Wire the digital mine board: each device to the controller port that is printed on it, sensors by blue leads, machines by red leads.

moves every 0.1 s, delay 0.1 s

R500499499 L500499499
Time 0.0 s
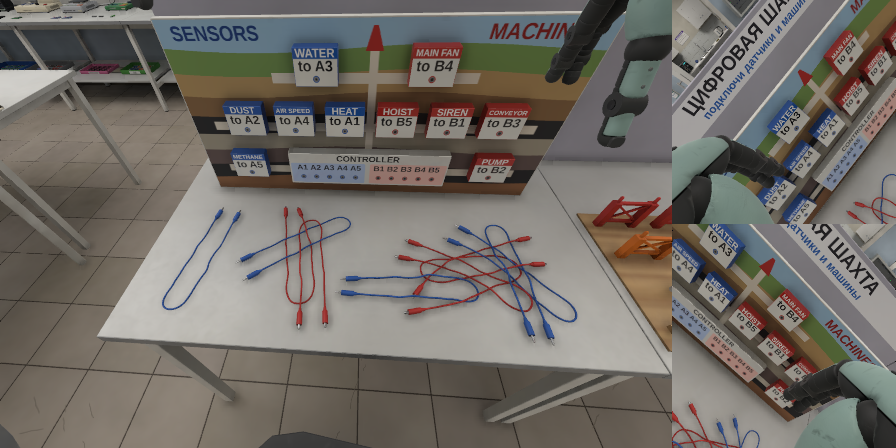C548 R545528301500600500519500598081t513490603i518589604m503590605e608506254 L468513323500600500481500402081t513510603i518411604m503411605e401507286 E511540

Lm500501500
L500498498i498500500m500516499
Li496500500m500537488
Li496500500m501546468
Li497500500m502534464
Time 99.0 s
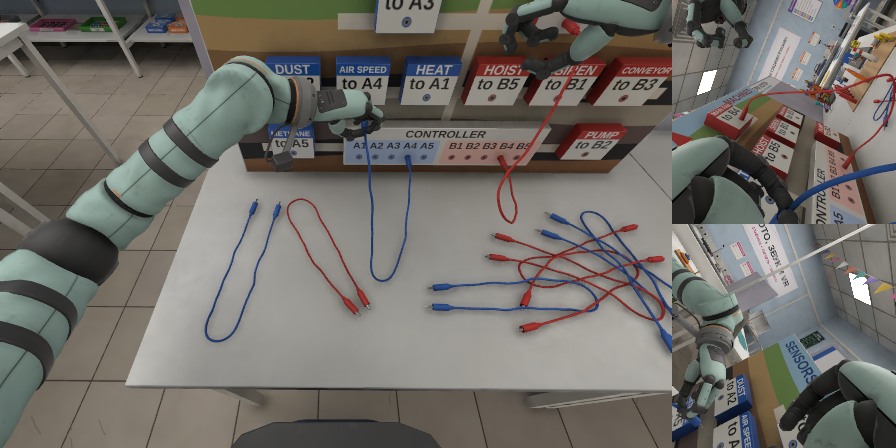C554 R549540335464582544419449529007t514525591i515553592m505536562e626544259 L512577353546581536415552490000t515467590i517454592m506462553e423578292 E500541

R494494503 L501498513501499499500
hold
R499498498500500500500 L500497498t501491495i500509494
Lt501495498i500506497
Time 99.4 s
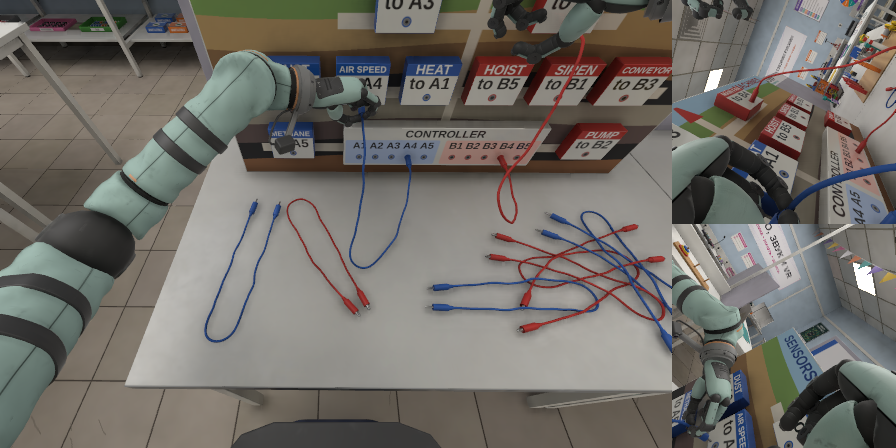C554 R547539336465583543419451530007t514525591i515553592m505536562e625543261 L512577359546581537416553489000t515467590i517454592m506462553e425578292 E500541

Lt500496498i498505497
hold
L500498498
hold
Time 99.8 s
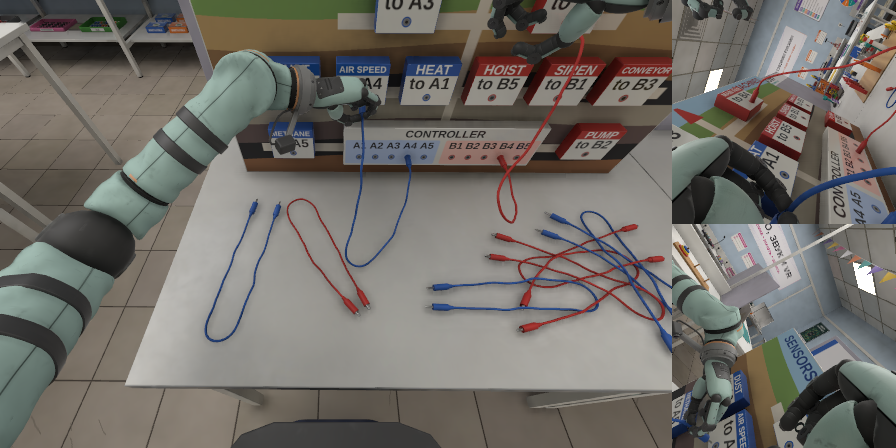C554 R547539337465584543419451531007t514525591i515553592m505536562e625543262 L512577359546581537416553489000t514468590i516454592m506462553e425578293 E500541

L500498498
hold
hold
L499500503
L499501506
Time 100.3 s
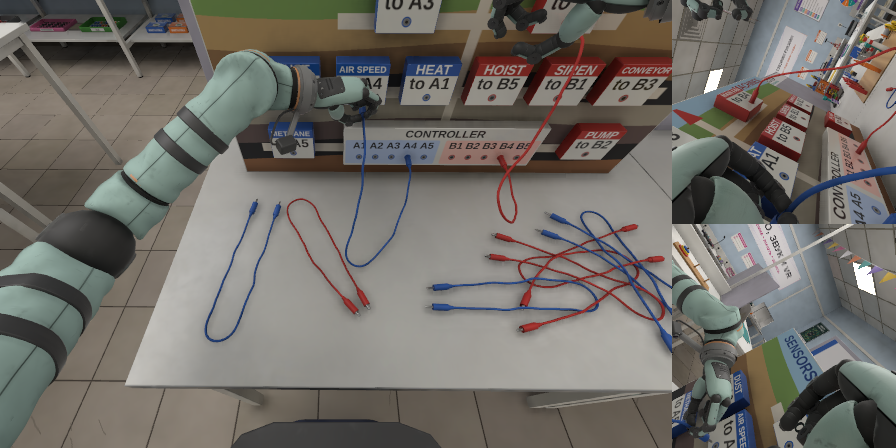C554 R547539337465584543419451531007t514525591i515553592m505536562e625543262 L513577359546581537416553489000t514468590i516454592m506462553e425578293 E500541

hold
L499498500
hold
hold
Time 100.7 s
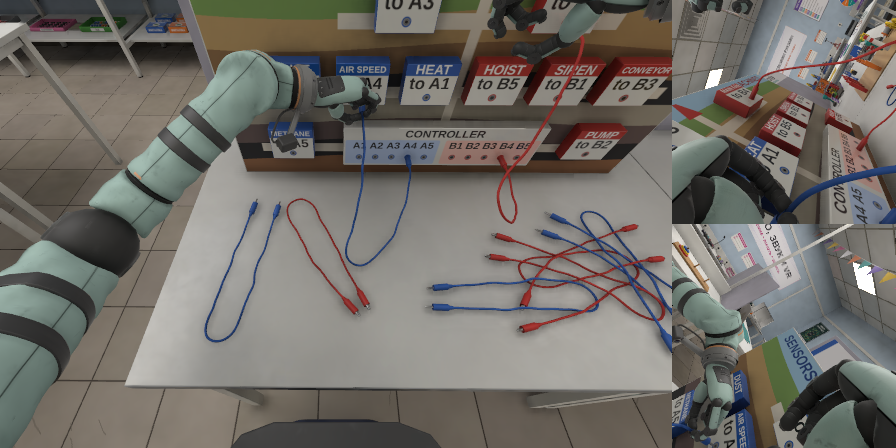C554 R547539336465584543419451531007t514525591i515553592m505536562e625543261 L513578361546581537416553489000t514468590i516454592m506462553e426578293 E500541

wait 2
L499498500
L499498502
L499498503
L498497503
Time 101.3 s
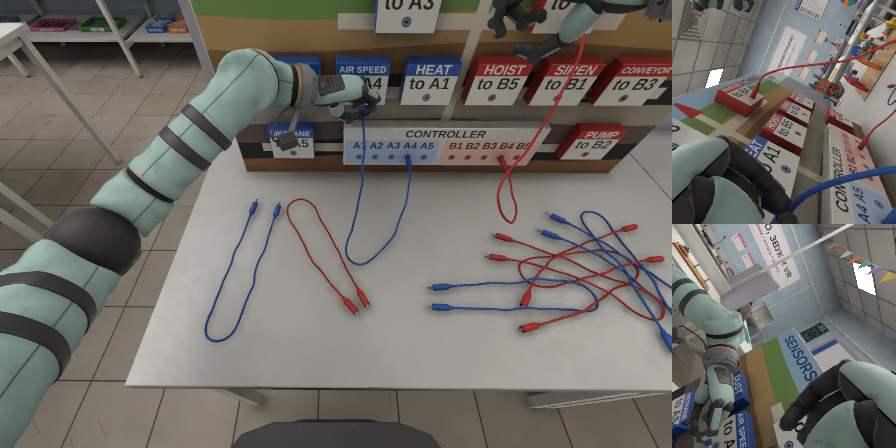C554 R547539337465584543419451531007t514525591i515553592m505536562e625543261 L513577362546581537416553489000t514468590i516454592m506462553e427577293 E500541

L499497504
L499497504
L499497505
L499498506t501494497i501506496
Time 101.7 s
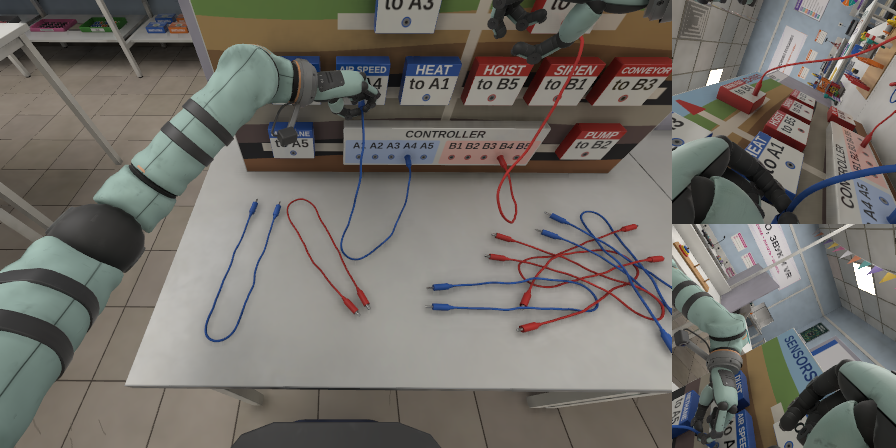C554 R547539337465584543419451530007t514525591i515553592m505536562e625543262 L512577364546581537416553489000t514468590i516454592m506462553e428576294 E500541

L499499507t502492497i502507496
L498499508t502491496i502508495
L498499506t501490496i501509495
Lt500489495i500510494
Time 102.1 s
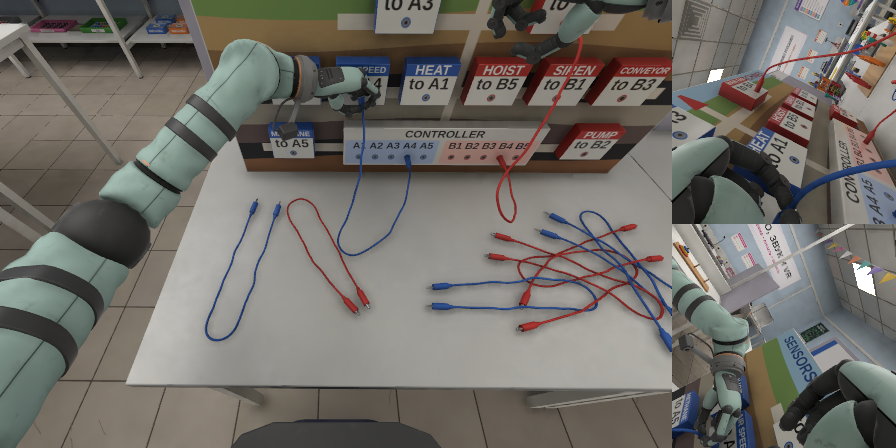C554 R547539337465584543419451530007t514525591i515553592m505536562e625543262 L512577367546581537416553490000t516467590i519455591m506462553e430575295 E500541

Lt500489494
hold
Lt501489494i502511493
hold
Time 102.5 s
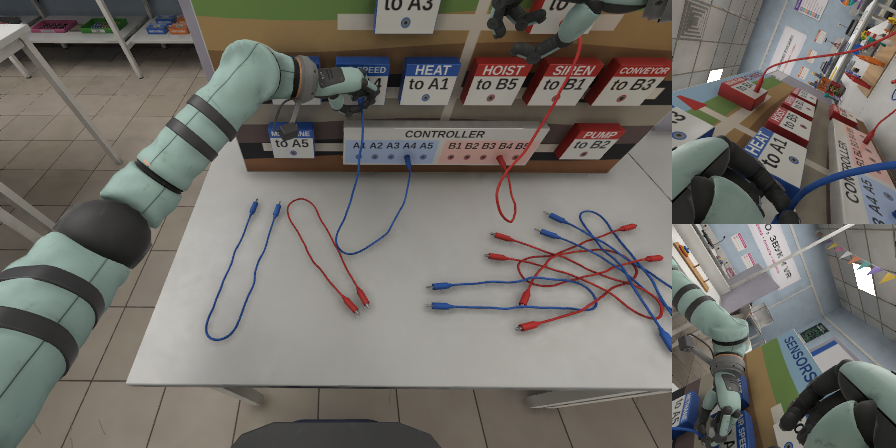C554 R547539337465583543419451530007t514525591i515553592m505536562e624543263 L513577367546581537416553490000t515468590i516455591m506462553e430575296 E500541

hold
L498499505
L498500506
L498500507
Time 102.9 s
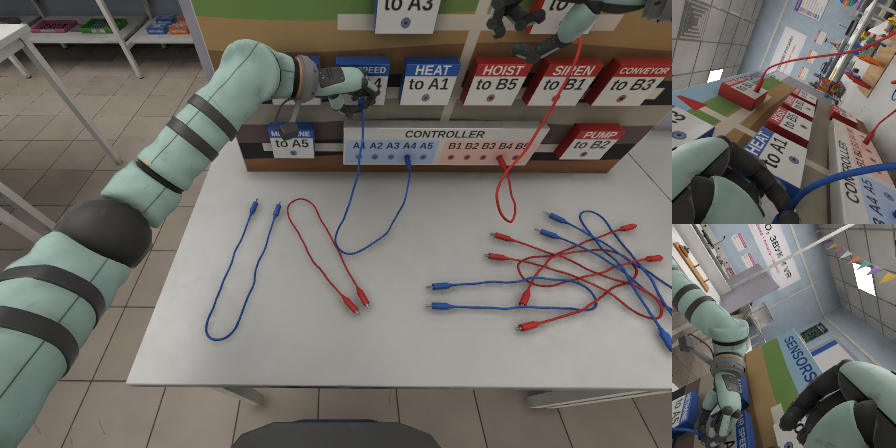C554 R547539337465583543419451530007t514525591i515553592m505536562e624544263 L513577368546580537416553490000t515468590i516455591m506462553e431575296 E500541

L498500506
L498499501
L497499496
L498499495
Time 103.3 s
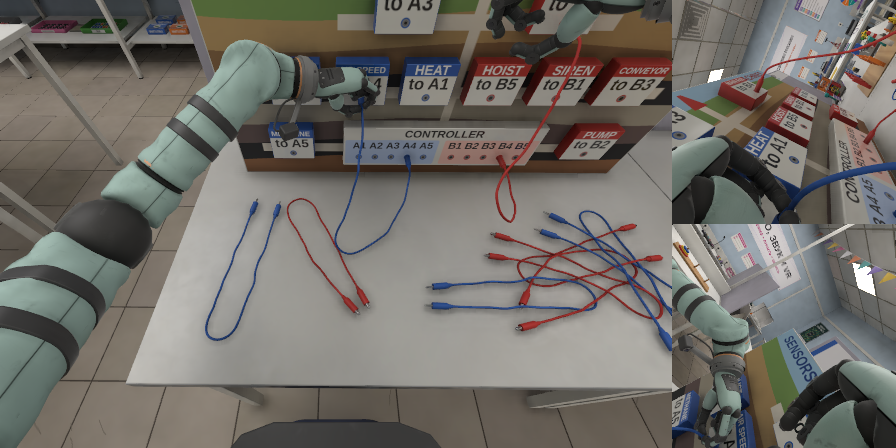C554 R547539337465584543419451531007t514525591i515553592m505536562e624544263 L513577367546581537416553490000t515468589i516455591m506462553e431575295 E500541

hold
L499497496t502490495i502509494
Lt501493497i501506496
Lt501492497i501507496
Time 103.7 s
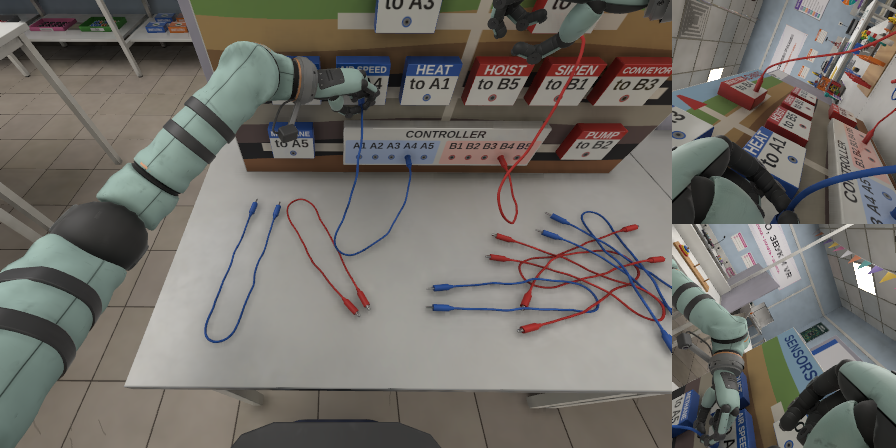C554 R547539336465584543419451531007t514525591i515553592m505536562e625543261 L512577365546581537416553489000t514467590i516455592m506462553e429576294 E500541

hold
L499498497500500500500t502497498i501503497m500500503
Lt501503499i500497499m500502506
Lt501507500i499493499m500501506
Lt501507501i499493500
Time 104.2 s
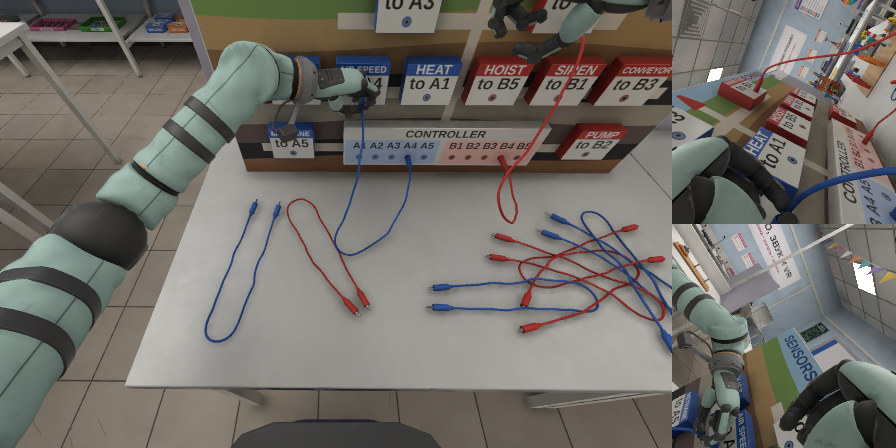C554 R547539336465584543419451531007t514525591i515553592m505536562e625543261 L512577365546581537416553489000t514468590i516453591m506463556e429576294 E500541

Lm500500502
Li500498500m500500504
hold
L496495496
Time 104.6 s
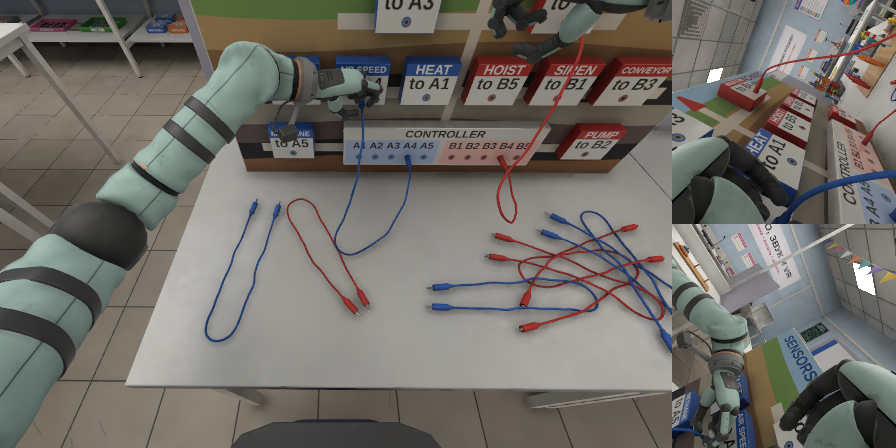C554 R547539337465584543419451531007t514525591i515553592m505536562e625543262 L513577365546581537416553489007t515475591i515446591m506464561e429576294 E500541

L489486486500500501500
L479481477501501503500
L465485471502503508500
L456496469503504513500
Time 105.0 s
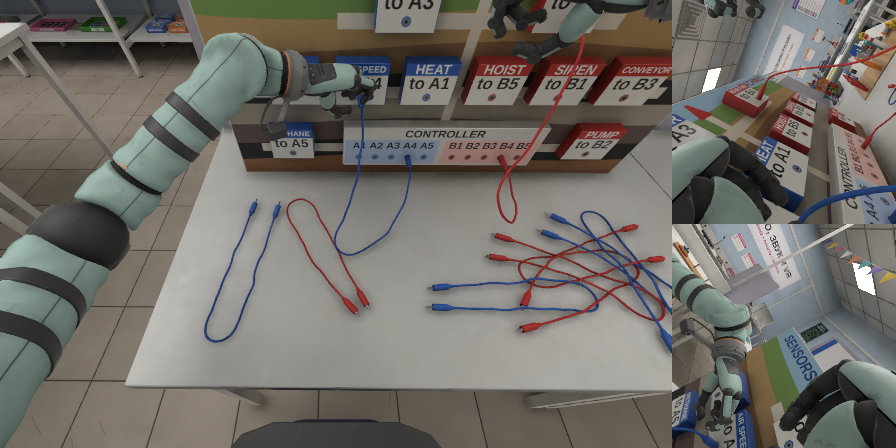C554 R547539336465584543419451530007t514525591i515553592m505536562e624543261 L508572360544581538415551490008t515475591i515446591m506464563e422575293 E500541

L453512474504506516500t500499500
L453525481505507518500
L456533486506507518500
L460539488506507517500
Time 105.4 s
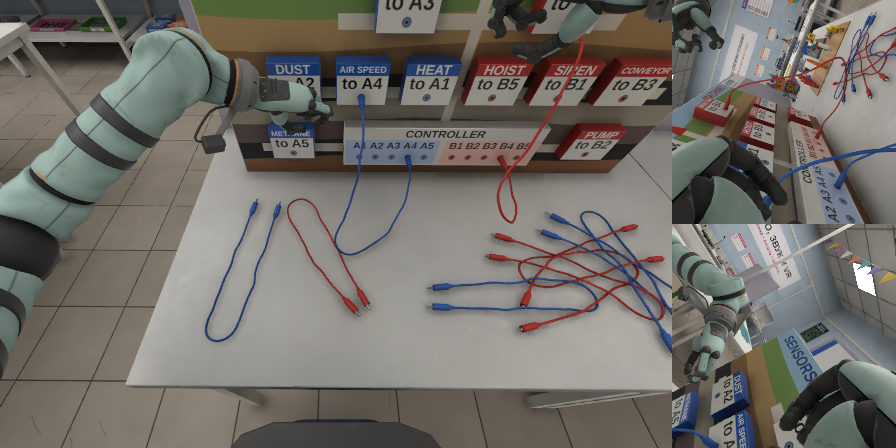C554 R547539337465584543419451530007t514525591i515553592m505536562e625543262 L488577350528587541405530499007t515474591i515446591m506464563e405573287 E500541

L464544490506507516500
L470547492505506513500
L477549493504505510500
L485547495503503507500
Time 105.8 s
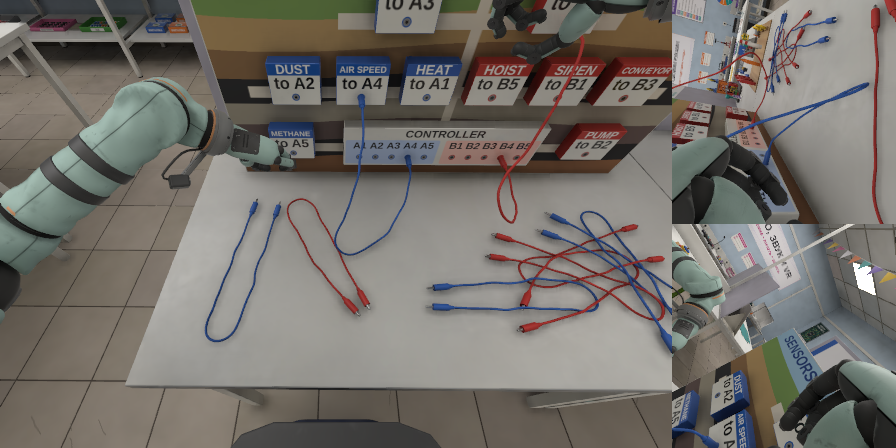C554 R547539337465584543419451530007t514525591i515553592m505536562e625543262 L471597346512587547401507511007t515474591i515446591m506464563e396578278 E500541

L492538497502502504500
L497526498
L499512499
hold
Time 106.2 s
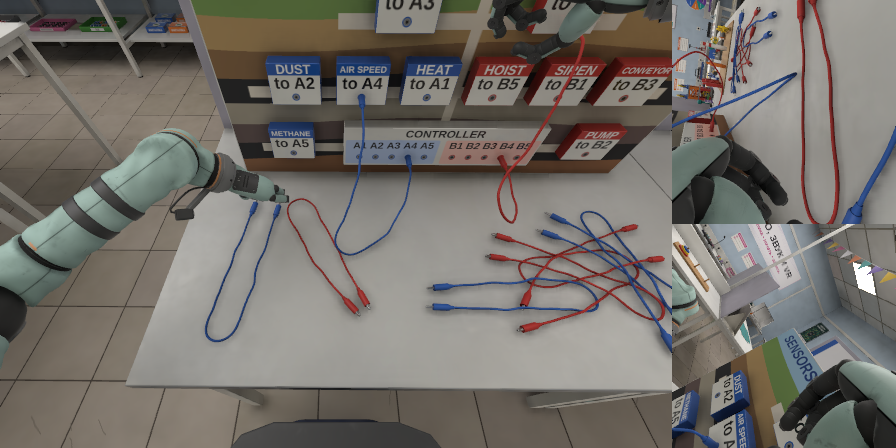C554 R547539337465584543419451531007t514525591i515553592m505536562e625543262 L467615345508586550401500515007t515474591i515446591m506464563e395586273 E500541

hold
L501511499
L501524500
L500525500
